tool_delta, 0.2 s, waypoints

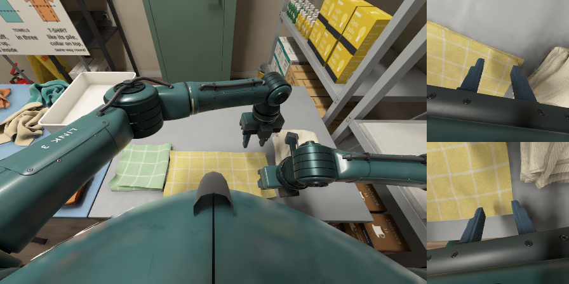R 162 463 207, -5 96 27, 100 3 9, 46. L 132 454 343, -4 100 0, 99 4 14, 46. Base. Head 0 53. Camera 1347, 0 79 61, 100 0 0

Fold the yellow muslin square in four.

R495505509501501504500 L491518512500500507500
